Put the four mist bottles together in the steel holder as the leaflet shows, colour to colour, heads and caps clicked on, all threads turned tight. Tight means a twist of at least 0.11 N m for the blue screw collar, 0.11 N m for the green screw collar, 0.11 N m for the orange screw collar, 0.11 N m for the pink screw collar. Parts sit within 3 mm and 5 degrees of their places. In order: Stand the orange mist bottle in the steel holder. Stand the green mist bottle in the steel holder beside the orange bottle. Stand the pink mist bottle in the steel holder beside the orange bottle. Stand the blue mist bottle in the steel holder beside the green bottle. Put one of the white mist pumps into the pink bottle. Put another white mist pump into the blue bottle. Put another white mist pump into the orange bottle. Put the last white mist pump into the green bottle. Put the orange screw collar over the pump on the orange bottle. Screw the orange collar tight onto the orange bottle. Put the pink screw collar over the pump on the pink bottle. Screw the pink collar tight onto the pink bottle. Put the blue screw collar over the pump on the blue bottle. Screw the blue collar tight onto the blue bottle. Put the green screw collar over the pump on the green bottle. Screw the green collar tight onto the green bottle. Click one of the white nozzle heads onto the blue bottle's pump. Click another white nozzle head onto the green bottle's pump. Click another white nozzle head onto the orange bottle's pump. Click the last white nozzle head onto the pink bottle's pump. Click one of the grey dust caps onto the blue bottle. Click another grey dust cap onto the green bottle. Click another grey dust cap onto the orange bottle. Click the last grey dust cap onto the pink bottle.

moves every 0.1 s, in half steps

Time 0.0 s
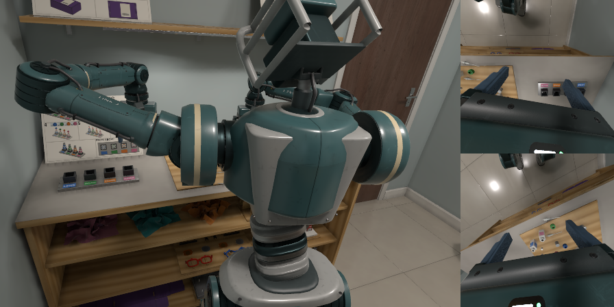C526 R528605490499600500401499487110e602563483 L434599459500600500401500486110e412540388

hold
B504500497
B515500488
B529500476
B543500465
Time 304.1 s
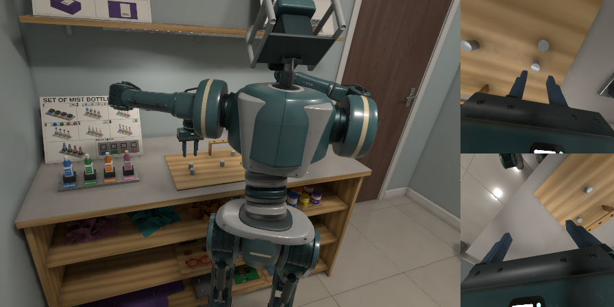C526 R558605541499600500401499516110e627564514 L466648534499600500408499461039e414570485

L509508504499504498500
L504504501
hold
hold
hold
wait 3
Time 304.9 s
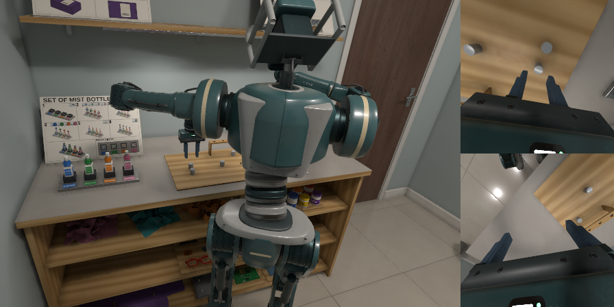C526 R558605541499600500401499516110e627564514 L467649534500600500407500463039e415571486

L498518499e499496504
L497538497
L498548499
L499550496499500498494
L499540498
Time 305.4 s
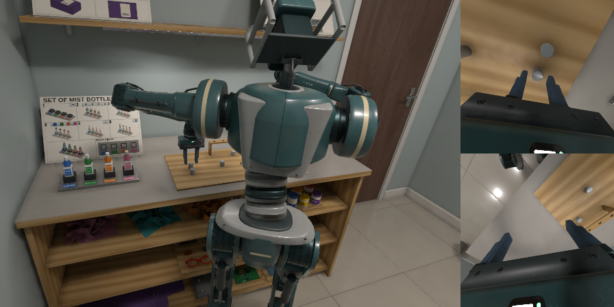C526 R558605541499600500401499517110e627564514 L467658534500600500407500463039e416572488

L500530500
L500516500
hold
hold
L500500500500500500467
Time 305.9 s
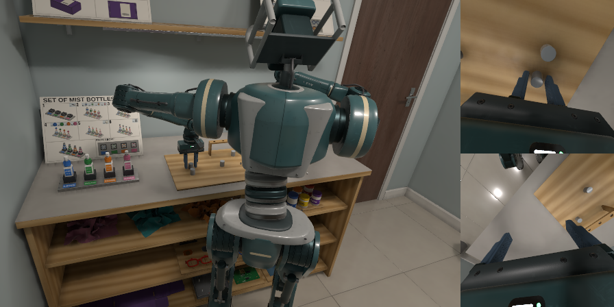C526 R558605541499600500401499516110e627564514 L467662533500600500407500463033e416573489

hold
hold
hold
hold
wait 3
L500470500
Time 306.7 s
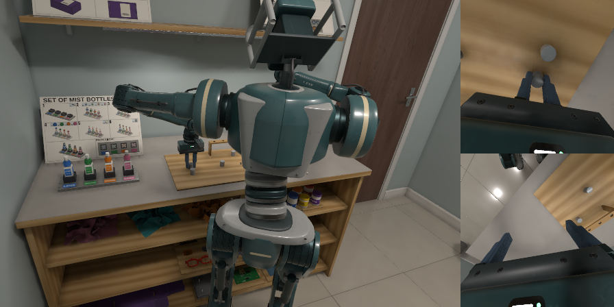C526 R558605541499600500401499516110e627564514 L467662533500600500407500463021e416573489

L496438499
L475418492
L448414483
L413430469
L388448459
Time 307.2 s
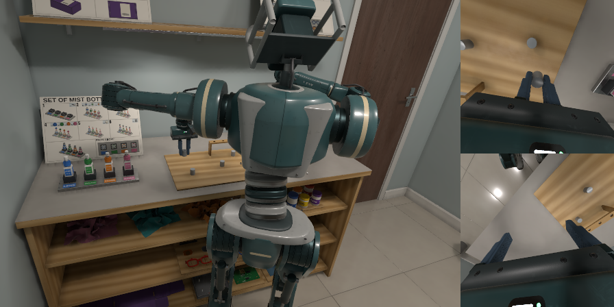C526 R558605541499600500401499516110e627564514 L457644530501600500407501462021e411568473

L372460455e487490373
L370464454501500502500e496498383
L370468456
L370468456
L370468454
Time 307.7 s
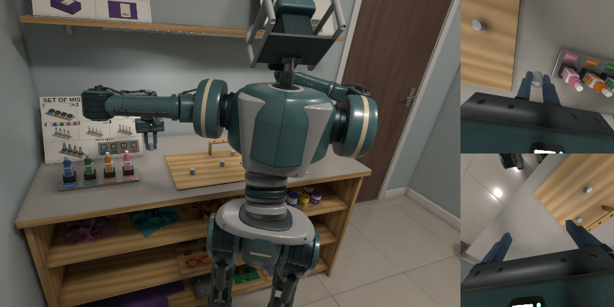C526 R558605541499600500401499516110e627564514 L423634517501600500407501462021e411565444

L372466455e513500441
L370466454e512504458
L370468456e508502475
L370468456
L370466456
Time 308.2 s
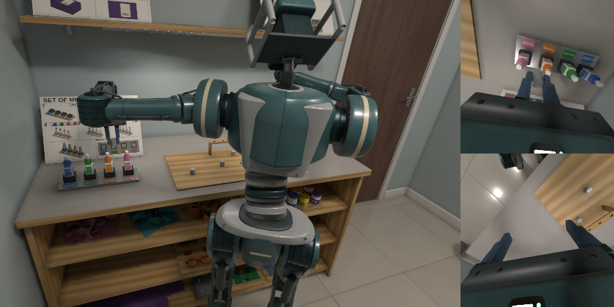C526 R558605541499600500401499516110e627564514 L389625505501600500407501462021e414565434

L370466456
L371468458
L378480460
L389496463
L419526476
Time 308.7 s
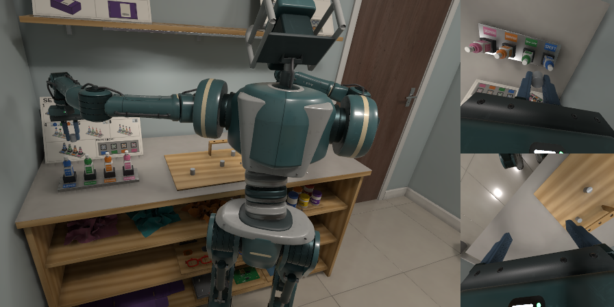C526 R558605541499600500401499516110e627564514 L357619492502600500407502462021e412564442

L451554486
L478558495
L494546500
L501530502500500500500
L501516502
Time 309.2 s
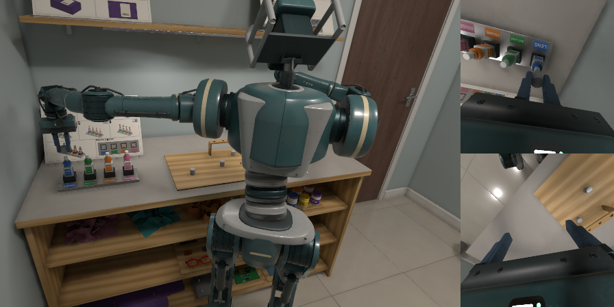C526 R558605541499600500401499516110e627564514 L351631490501600500407500462021e411566446

hold
hold
L501500502
hold
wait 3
L500502500
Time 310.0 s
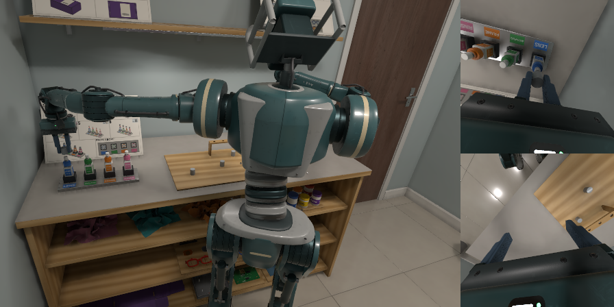C526 R558605541499600500401499516110e627564514 L351631490501600500407501462021e411567447

L501506498
L501510498501500502500e504510491
L501512498
L500512500
L500512500
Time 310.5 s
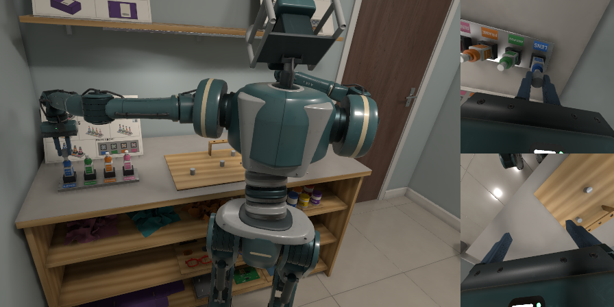C526 R558605541499600500401499516110e627564514 L351634490500600500407500462021e411568446

L500512500
L500512500
L500512500
L502510499
L501510498
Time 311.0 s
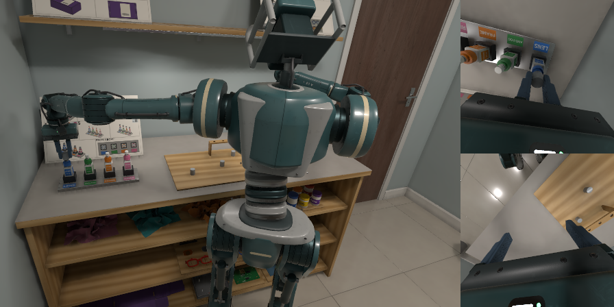C526 R558605541499600500401499516110e627564514 L351637490500600500407500462021e411569446

L499508498
L500506500
L501504502
L499504502
L499506502
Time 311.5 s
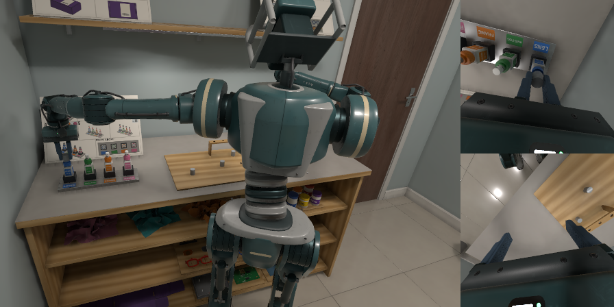C526 R558605541499600500401499517110e627564514 L351639490500600500407500462021e411569447

L499506502
L500506500
hold
L502506499
L500508500
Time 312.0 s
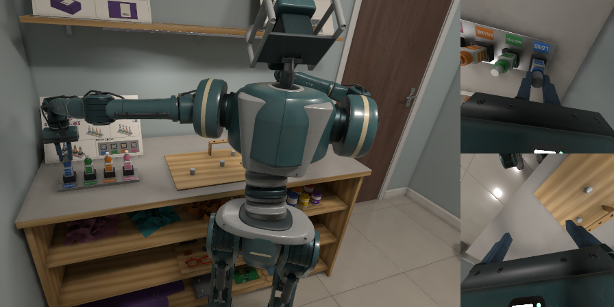C526 R558605541499600500401499516110e627564514 L351640490500600500407500462021e411570447

L500510500
L500514500
hold
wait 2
L500508500
L500504500499500498513
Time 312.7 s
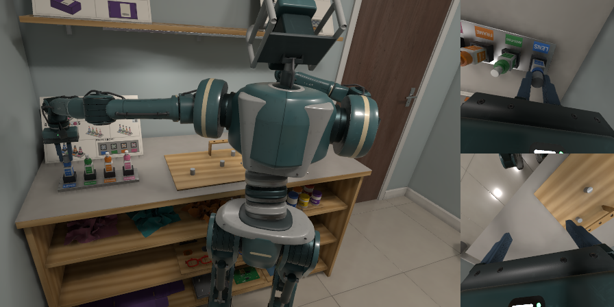C526 R558605541499600500401499516110e627564514 L351640490500600500407500462023e411570447

hold
hold
L500498500
L500494500500500500505
L498472501
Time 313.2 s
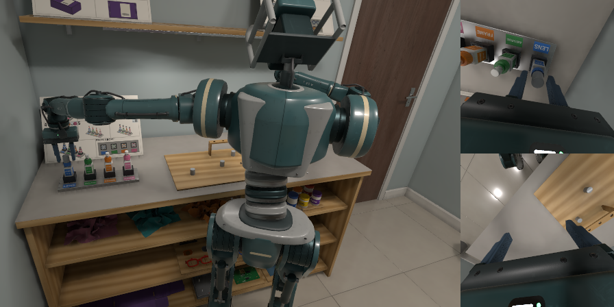C526 R558605541499600500401499517110e627564514 L351640490500600500407500462039e411570448

L504450501
L533440506
L564446514
L592470521
L615498528500500500500
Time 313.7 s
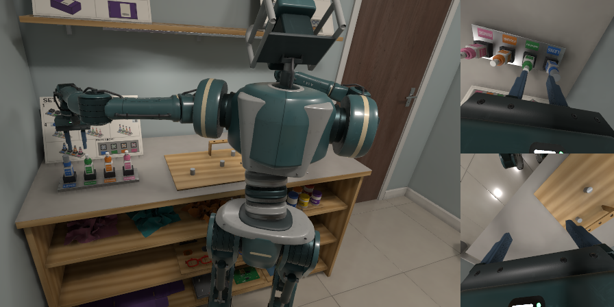C526 R558605541499600500401499516110e627564514 L366628494500600500407500462039e413566438

L626516531
L628520530e512502466
L628522530e507506480
L628522530e503506489
L630522532
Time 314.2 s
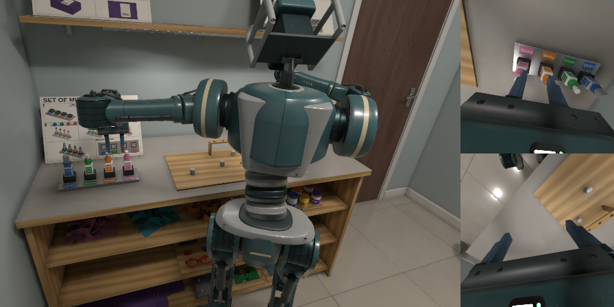C526 R558605541499600500401499517110e627564514 L399633503499600500407499462039e416565430

L626522531
L628522530
L628522530e487504543
L628522530e483510554
L626520531e483510569
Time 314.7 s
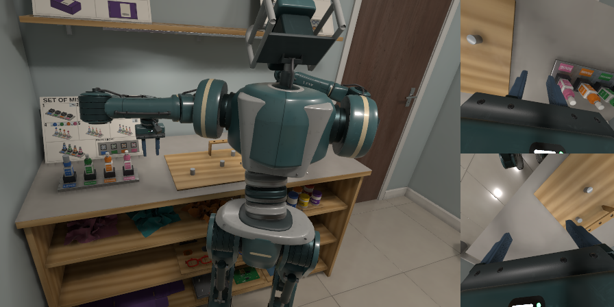C526 R558605541499600500401499516110e627564514 L432638511499600500407500462039e413566439

L628520530e484506587
L624520529e485506601
L615518528
L604518524
L588520520
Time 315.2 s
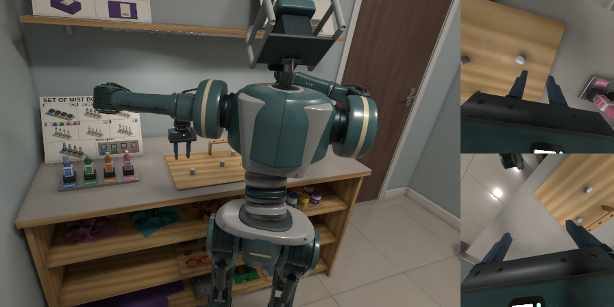C526 R558605541499600500401499516110e627564514 L462643519499600500407500463039e410567465

L571522517
L546526511
L524528506
L509522504
L502512501
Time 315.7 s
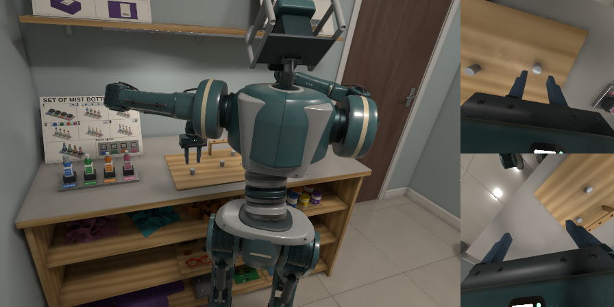C526 R558605541499600500401499516110e627564514 L470650521500600500407500462039e413570480

hold
L500502500
hold
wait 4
L500518500
L500536500
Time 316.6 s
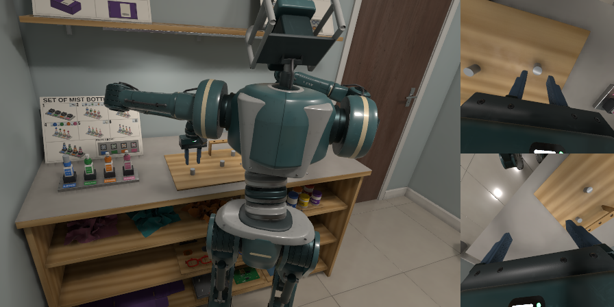C526 R558605541499600500401499516110e627564514 L470651521500600501407500463039e413570480

L499546498
L500544500500500500493
L500538500
L502528499
L500516500
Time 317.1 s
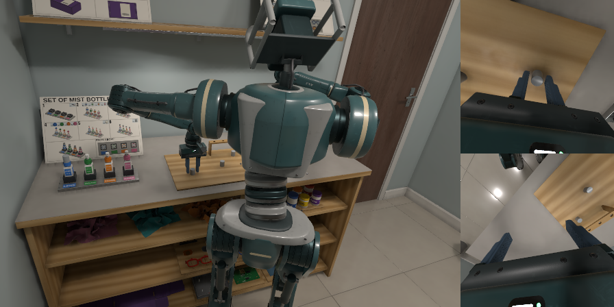C526 R558605541499600500401499517110e627564514 L470662521500600500407500463032e415572485

hold
hold
L500498500499500498467
hold
hold
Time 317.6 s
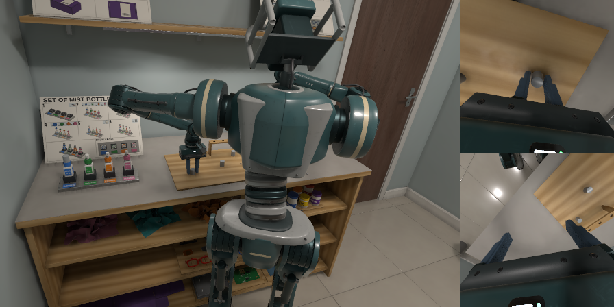C526 R558605541499600500401499516110e627564514 L470662521500600500407500463023e414572484

hold
hold
hold
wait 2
L496474499
L487448497
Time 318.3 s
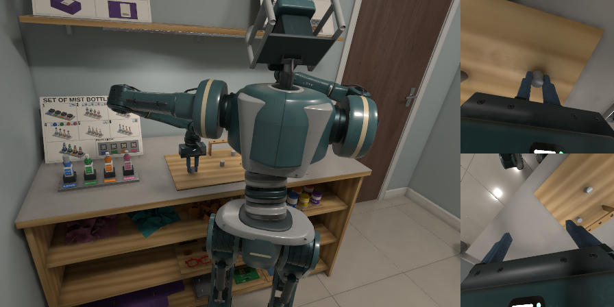C526 R558605541499600500401499516110e627564514 L470659521501600500407501463021e414572483

L461436492501500502500
L429440483
Re501500502 L401450479e480480379
L384456477e491486372
L379458474e503492379
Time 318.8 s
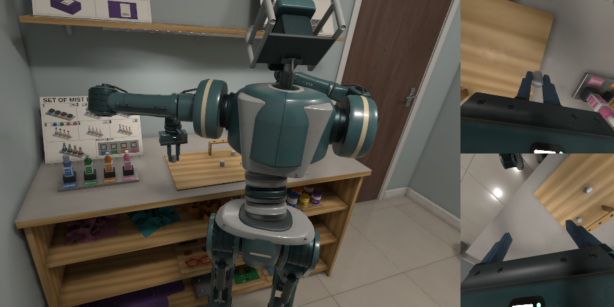C526 R558605541499600500401499516110e627564514 L447645516500600500407501462021e410567458

L377458474e511488394
L377460474e514492413
L377460474e516496428
L377460474e515500440
L375460473
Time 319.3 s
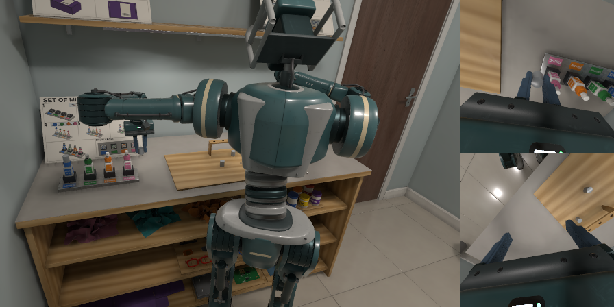C526 R558605541499600500401499517110e627564514 L415634508501600500407501462021e414565435

L375460473
L377458474501500502500
L377458474e502500493
L379462474e498504507
L386470476
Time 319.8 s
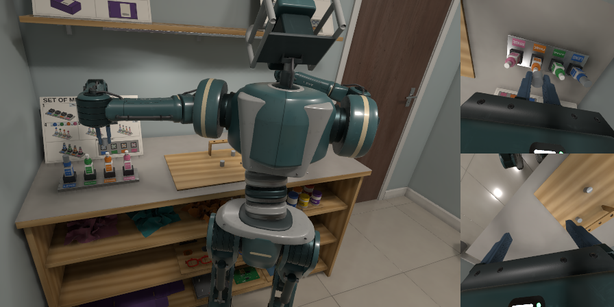C526 R558605541499600500401499516110e627564514 L383623500501600501407501462021e415565432

L398482481
L422510486
L446538491
L474548496
L492540500
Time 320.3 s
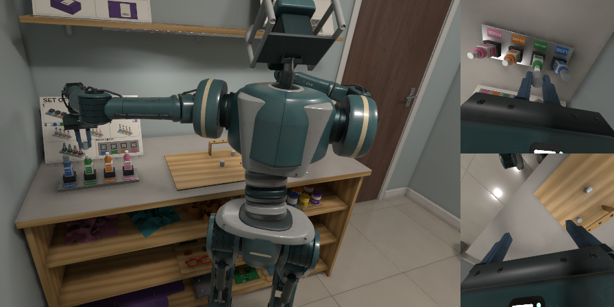C526 R558605541499600500401499516110e627564514 L368629497500600500407500462021e413565437

L501526502
L501514502
hold
L500502500
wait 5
L502502499
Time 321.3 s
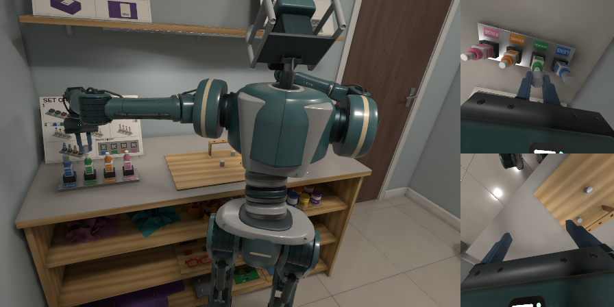C526 R558605541499600500401499516110e627564514 L368631497500600500407500462021e413566438

L502506499
L502510499502500499500
L500512500
L499512498
L500512500
